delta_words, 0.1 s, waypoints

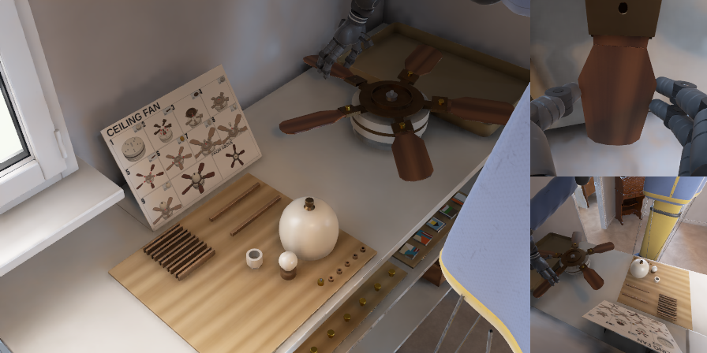R 199 1075 1737, -31 95 5, -75 -20 -63, 86, tips 0 -57 177, 15 52 178, -15 51 178. Base. Camera 1996, -2 66 75, 100 3 0

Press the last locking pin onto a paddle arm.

R right 1 near 1 tipaway 0 open 9t500495500i500505500m500505500 B500500500
